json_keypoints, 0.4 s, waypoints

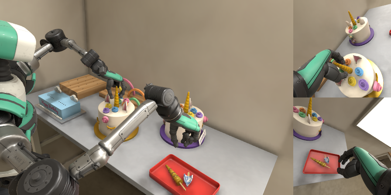R 573 -371 1091, 0 0 -100, 100 1 0, 16, tips 15 31 125, 24 62 125, 6 62 126, -10 40 66, -21 39 60. L 486 80 1055, 4 -1 -100, -99 -11 -4, 28, tips 15 -25 125, 24 -68 125, 6 -69 125, -10 -41 60, -22 -41 53. Base. Camera 216 -859 1553, 37 81 -46, 92 -39 6
{"right": {"points": [572.4, -370.7, 1211.4, 554.5, -370.7, 1091.4, 590.6, -370.4, 1091.5], "thumb": [14.9, 31.0, 124.7], "index": [23.8, 62.0, 125.3], "middle": [6.3, 62.3, 125.7], "ring": [-9.7, 40.2, 66.1], "little": [-21.5, 38.7, 59.7]}, "left": {"points": [480.8, 82.0, 1175.2, 462.1, 77.7, 1054.3, 509.9, 83.1, 1056.3], "thumb": [14.5, -25.3, 124.7], "index": [23.7, -68.1, 124.8], "middle": [6.3, -68.9, 125.0], "ring": [-9.6, -41.2, 59.8], "little": [-21.6, -40.7, 53.1]}, "base": [0.0, 0.0, 0.000]}

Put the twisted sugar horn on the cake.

{"right": {"points": [572.6, -370.3, 1211.9, 554.7, -370.3, 1091.9, 590.7, -370.0, 1091.9], "thumb": [14.9, 30.8, 124.8], "index": [23.8, 61.4, 125.4], "middle": [6.3, 61.7, 125.6], "ring": [-9.8, 41.1, 65.3], "little": [-21.1, 39.4, 58.9]}, "left": {"points": [481.0, 82.1, 1216.2, 446.7, 76.1, 1094.7, 525.9, 85.1, 1098.0], "thumb": [14.5, -9.7, 124.6], "index": [23.7, -84.4, 125.7], "middle": [6.3, -84.6, 125.6], "ring": [-9.6, -41.0, 63.0], "little": [-21.6, -39.0, 59.1]}, "base": [0.6, -0.2, 0.001]}
